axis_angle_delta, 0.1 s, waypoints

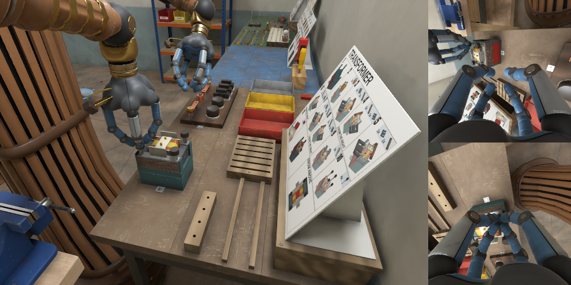R 415 -110 159, 0 0 -100, -59 81 0, 12, tips 0 -16 178, 17 -1 178, 0 16 177, -16 0 178. L 442 173 205, 6 -70 -71, -75 44 -50, 35, tips 0 28 179, 27 0 179, 0 -28 179, -28 0 178. Base. Camera 788 -573 542, -27 77 -58, 95 32 0

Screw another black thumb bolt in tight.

right position: -0.1 0.0 -0.2; rotation: 0.00 0.00 -1.00 25.5; gripper: 0.0; thumb: 0.0 0.3 -0.2; index: -0.6 0.1 -0.3; middle: 0.0 -0.4 -0.2; ring: 0.4 0.0 -0.2
left position: 0.0 0.0 0.0; rotation: -0.98 -0.21 -0.07 0.6; gripper: 3.6; thumb: 0.0 0.0 0.0; index: 0.1 0.0 0.0; middle: 0.0 0.0 0.0; ring: 0.0 0.0 0.0
base: 0.0 0.0 0.0
